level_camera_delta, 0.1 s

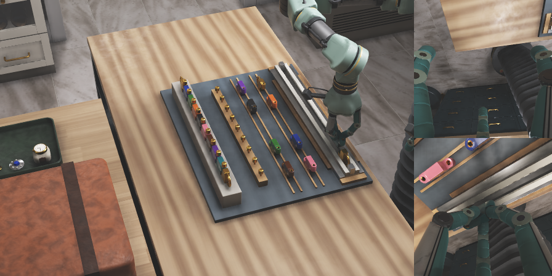R 323 1171 1296, 0 100 0, 68 0 74, 12, tips 0 -14 147, 12 7 146, -13 8 147. L 463 961 956, 0 100 0, -64 0 77, 142, tips 0 82 147, 71 -41 147, -71 -41 147. Base. Camera 2136, -1 67 74, 100 2 0

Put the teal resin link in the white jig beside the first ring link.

R500500500500500500488t500508496i492496496m510491494 L500500500500500500500 B500500500
